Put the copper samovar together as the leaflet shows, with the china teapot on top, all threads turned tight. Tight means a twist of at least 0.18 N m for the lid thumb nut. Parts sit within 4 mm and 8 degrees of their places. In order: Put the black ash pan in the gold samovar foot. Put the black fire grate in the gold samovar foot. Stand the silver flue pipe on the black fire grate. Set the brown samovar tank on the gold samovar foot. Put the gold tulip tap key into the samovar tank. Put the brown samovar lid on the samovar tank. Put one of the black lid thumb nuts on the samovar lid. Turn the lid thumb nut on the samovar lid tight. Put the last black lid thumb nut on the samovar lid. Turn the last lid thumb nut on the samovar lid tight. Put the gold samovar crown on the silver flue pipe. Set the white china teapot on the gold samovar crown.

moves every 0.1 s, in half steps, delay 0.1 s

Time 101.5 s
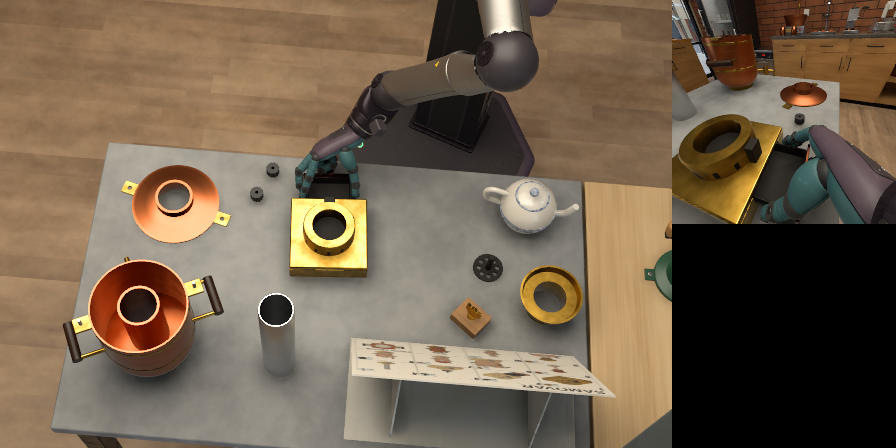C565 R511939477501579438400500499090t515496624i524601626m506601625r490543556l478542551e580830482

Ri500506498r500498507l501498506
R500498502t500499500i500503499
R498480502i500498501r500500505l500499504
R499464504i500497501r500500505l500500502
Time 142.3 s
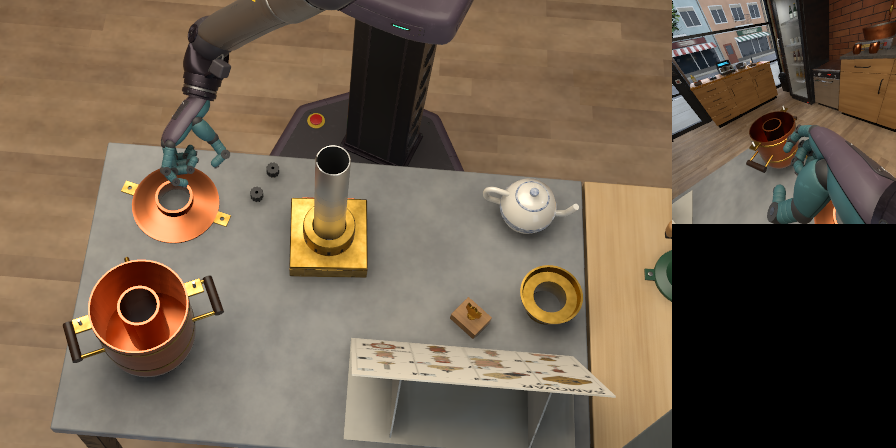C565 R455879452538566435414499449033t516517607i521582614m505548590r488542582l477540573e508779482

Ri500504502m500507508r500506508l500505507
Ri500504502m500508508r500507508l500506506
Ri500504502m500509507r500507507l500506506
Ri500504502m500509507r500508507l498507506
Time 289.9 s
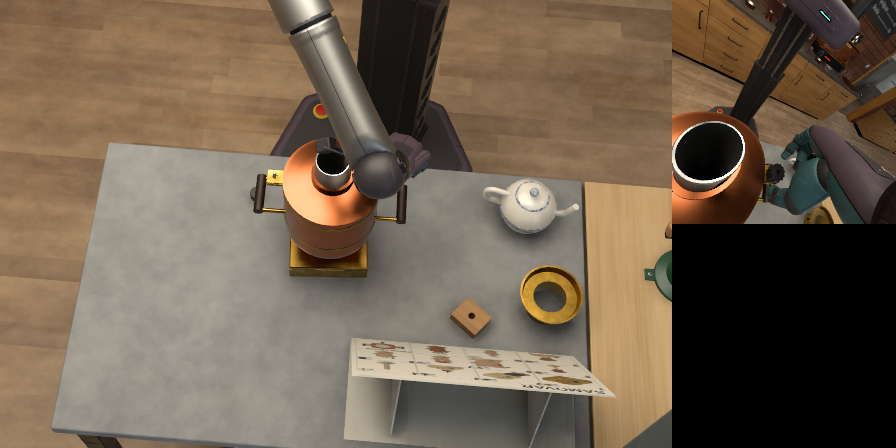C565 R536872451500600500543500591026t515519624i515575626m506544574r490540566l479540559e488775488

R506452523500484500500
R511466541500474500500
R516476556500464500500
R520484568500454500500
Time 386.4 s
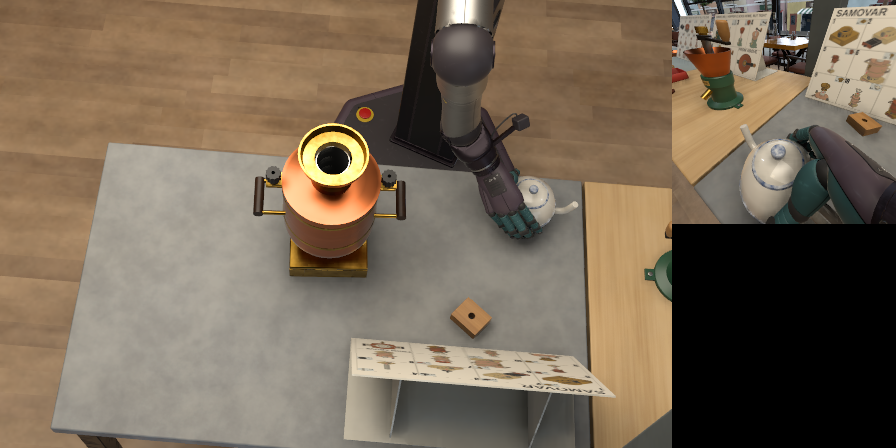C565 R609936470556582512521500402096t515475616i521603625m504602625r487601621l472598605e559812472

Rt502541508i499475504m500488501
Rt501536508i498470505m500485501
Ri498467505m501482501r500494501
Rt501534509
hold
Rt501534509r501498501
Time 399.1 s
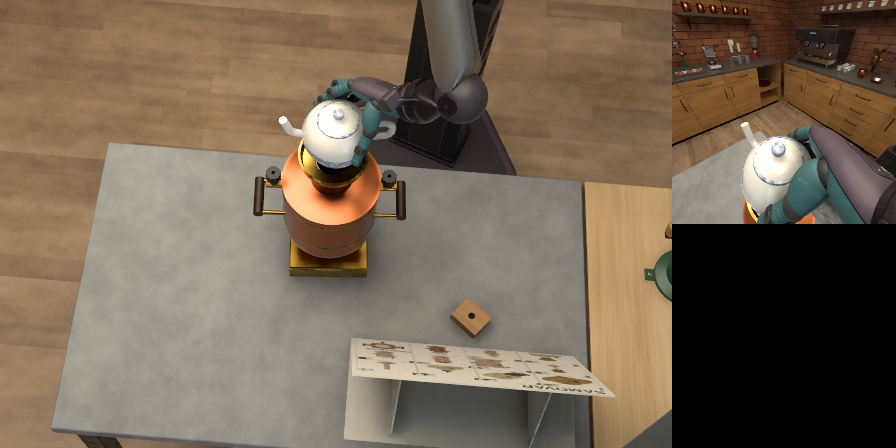C565 R513841454449582473452500588096t516487623i521605624m504605625r487599622l472596606e536735500

hold
hold
R501500504
hold
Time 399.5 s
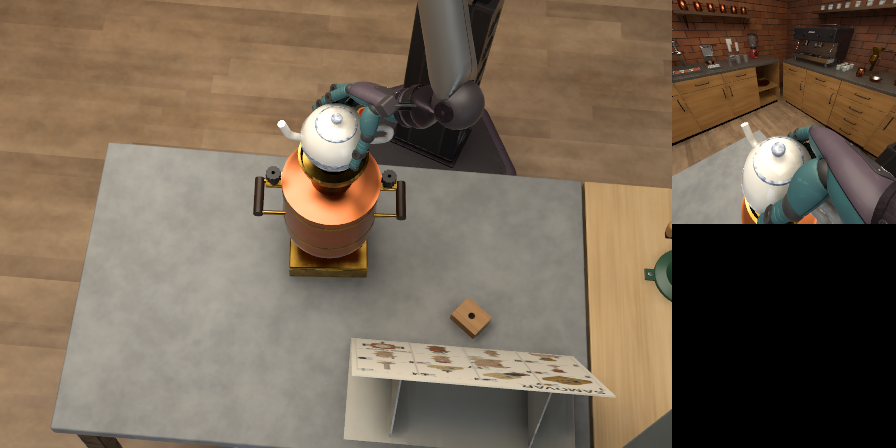C565 R512844454449582473453499588096t516487623i521605624m504605625r487599622l472596606e535737498

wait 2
R498502502498502500500
R496506503496504499500
R494510503
R494512503
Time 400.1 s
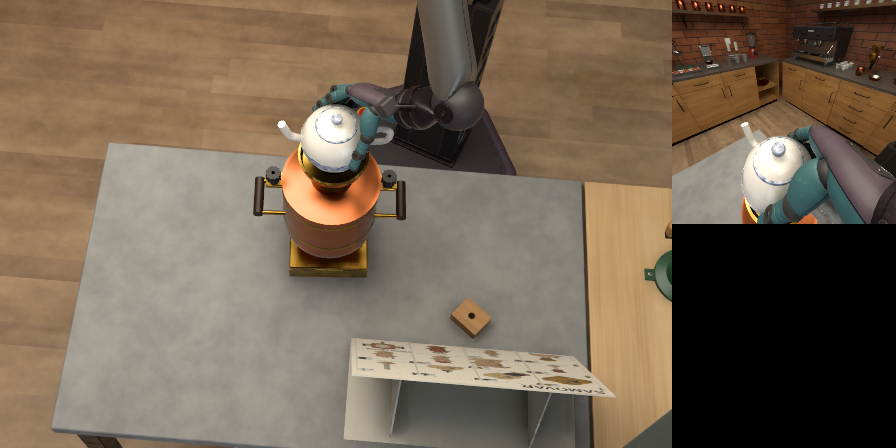C565 R512845454449582473453500589096t516487623i521605624m504605625r487599622l472596606e535738498

R496512503
R498512502
R500512502
R501514504
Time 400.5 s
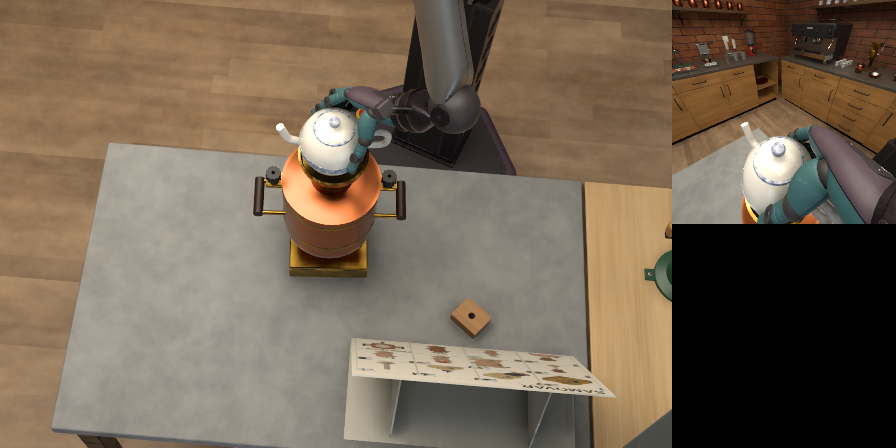C565 R512847454449582473454501589096t516487623i521605624m504605625r487599622l472596606e534739497

R501514504
R501514504
R501514504
R498514502
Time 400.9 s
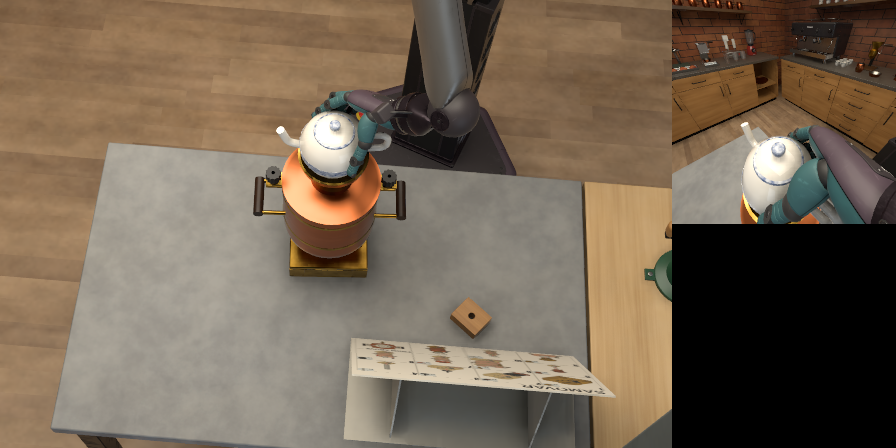C565 R512850454449582473454501589096t516487623i521605624m504605625r487599622l472596606e534741496

hold
R498496502
hold
hold
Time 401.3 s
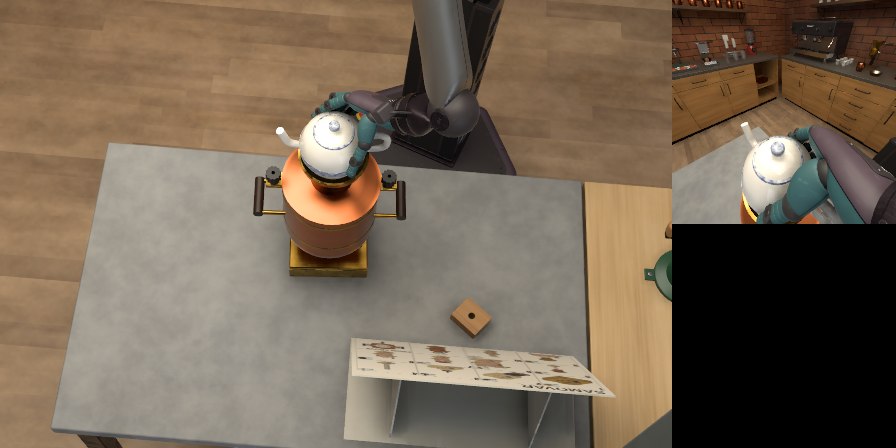C565 R512850454449582472454502589096t517487623i522605624m504604625r488599622l472596606e534741495

hold
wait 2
R501498504t497522503i499481503m501488501r501495501
Rt500502500i500498500m500499500r500499500
Rt500498500i500502499m500502500r500502500l500502499
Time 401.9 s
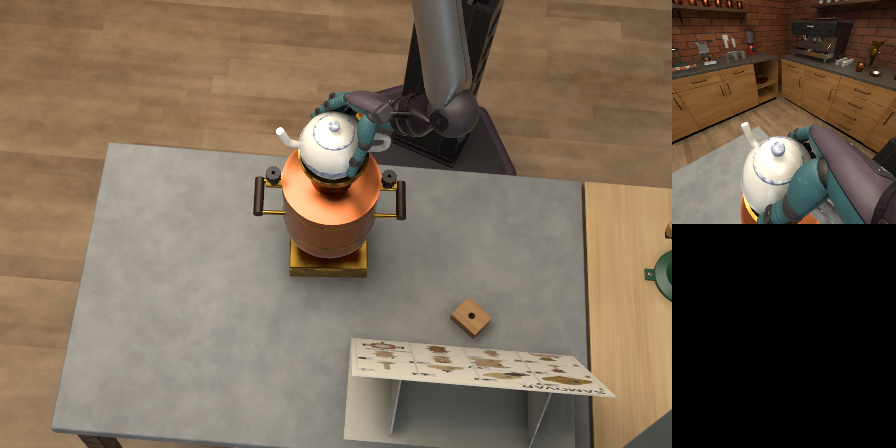C565 R512850454449582473454501589096t516487622i522606623m504605625r487599622l472596606e534741496

Rt500496499i500503498m500503499r500504500l500503498
Rt500494497i500510494m500509495r500514496l500510494
Rt500488492i500516490m500513492r500518492l500516489
R498500502t501487491i500511494m500510494l500514491
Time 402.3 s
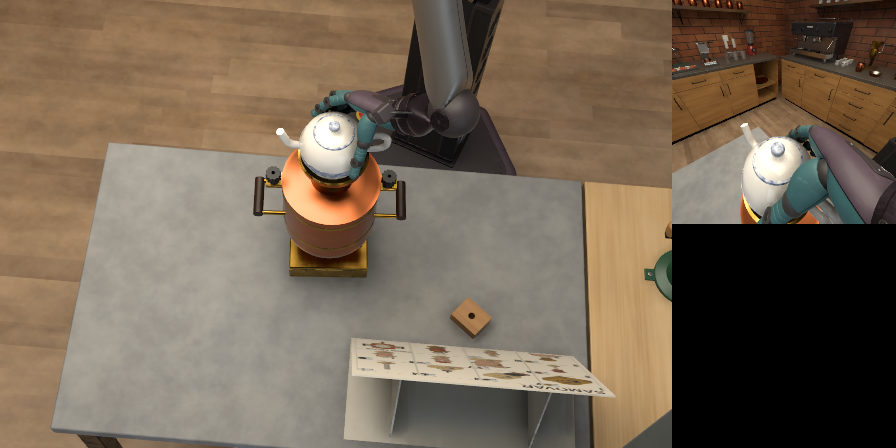C565 R512850454449582473454501589096t516480620i522612619m504611622r487609620l472603603e534741496

Rt497492493i499502499l500509494
Rt496500500
Rt498504502l500501499
Rt501504502i500499501
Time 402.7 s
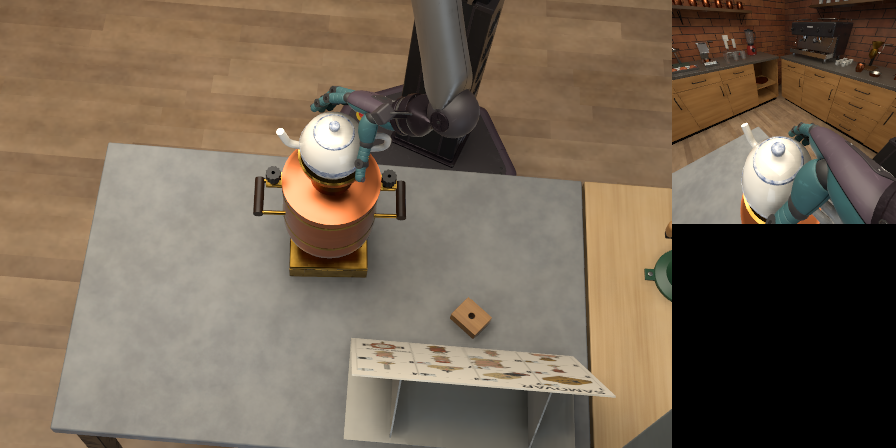C565 R512850454449582473454501589096t513472614i521618616m504619618r487619614l472615595e534741496

Rt502503501
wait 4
R505478507
R512456510
R521430515
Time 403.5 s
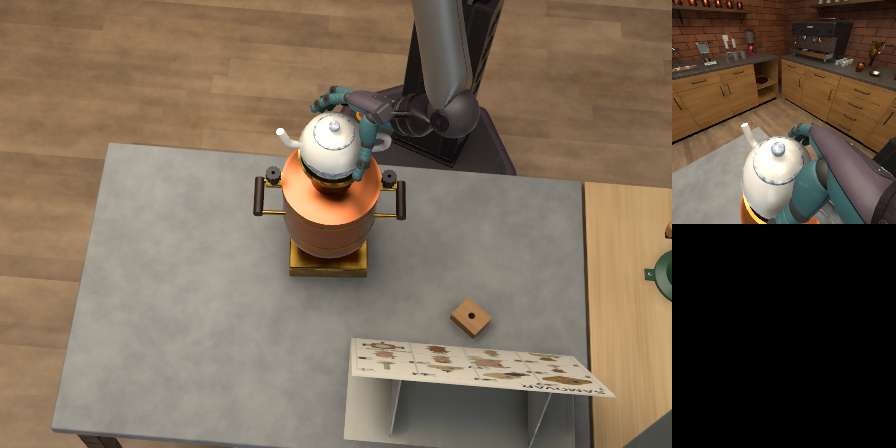C565 R512850454449582473454501589096t515476616i521618617m504619618r487619614l472614595e534741496

R527416518
R532412523
R539416524
R548420530500502500500
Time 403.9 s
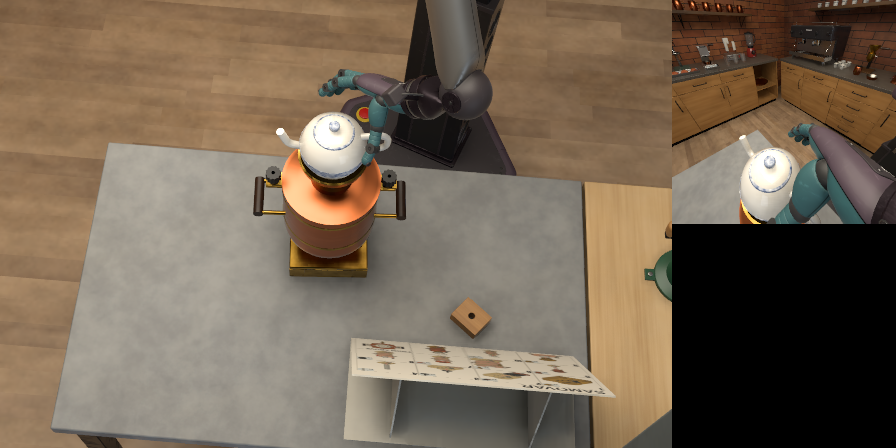C565 R516838455449582472454501589096t515476616i521618617m504619618r487619614l472614595e537733502

R557426535
R559434534
R554444531
R539462524
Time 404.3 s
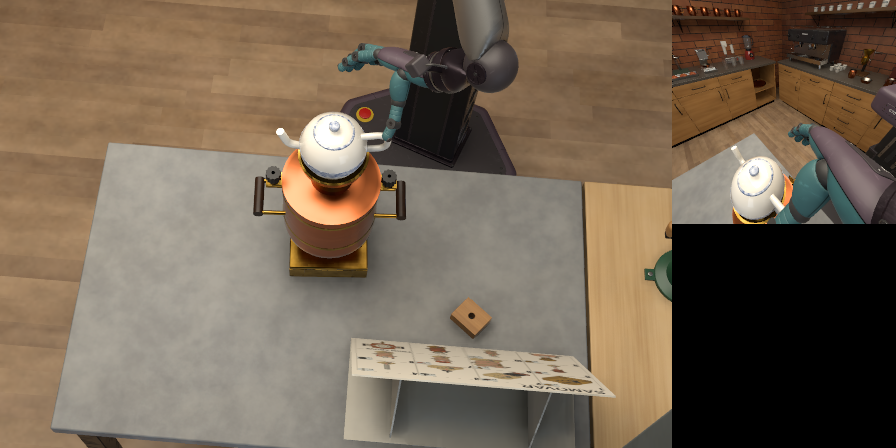C565 R525826461449582473455502589096t515476616i521618617m504619618r487619614l472614595e542724511

hold
hold
hold
hold
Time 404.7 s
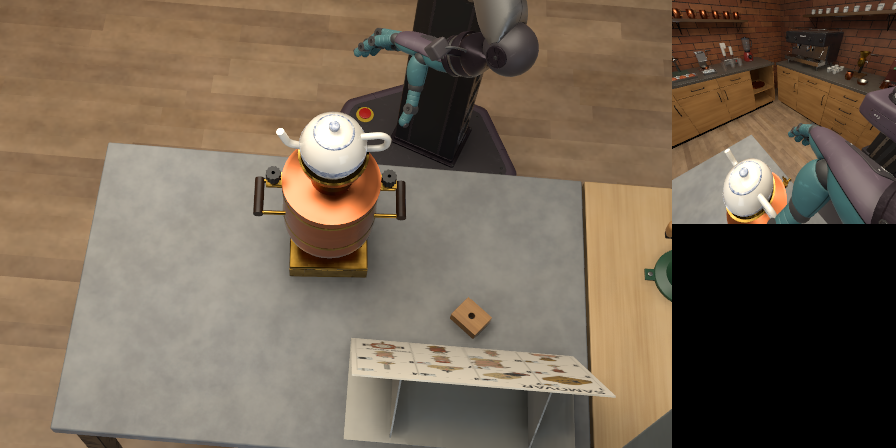C565 R528822463449582473455501589096t515476616i521618617m504619618r487619614l472614595e544723512

hold
hold
hold
hold
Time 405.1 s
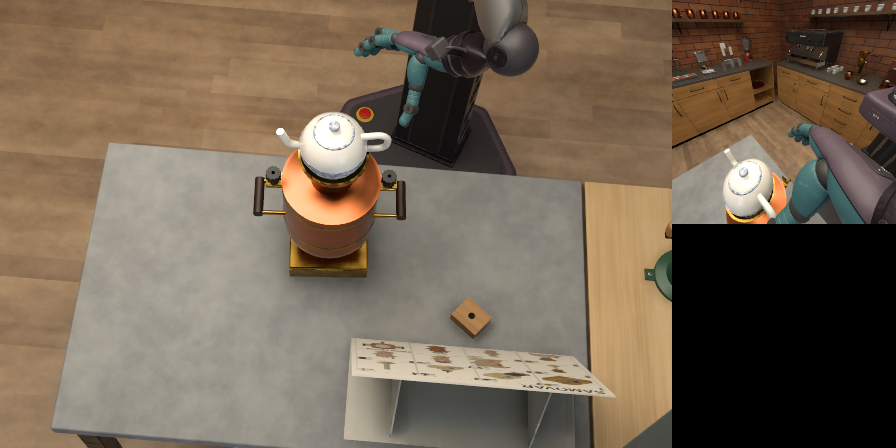C565 R528822463449582473455501589096t515476616i521618617m504619618r487619614l472614595e544723512

hold
hold
hold
hold
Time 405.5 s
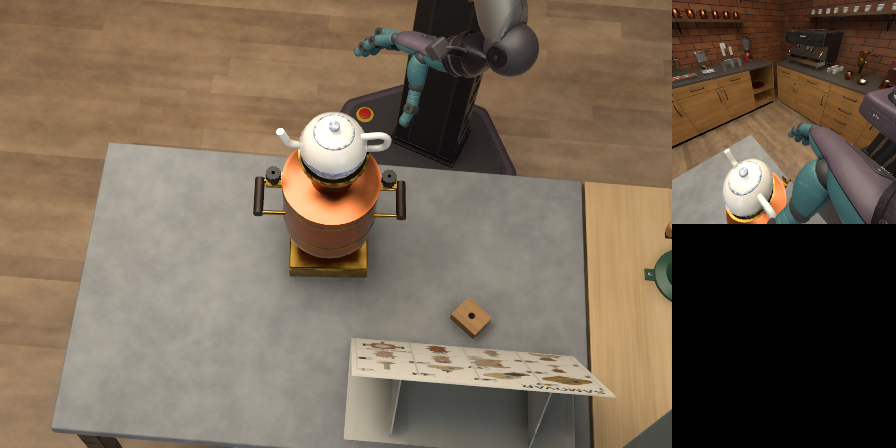C565 R528822463449582473455501589096t515476616i521618617m504619618r487619614l472614595e544723512

done
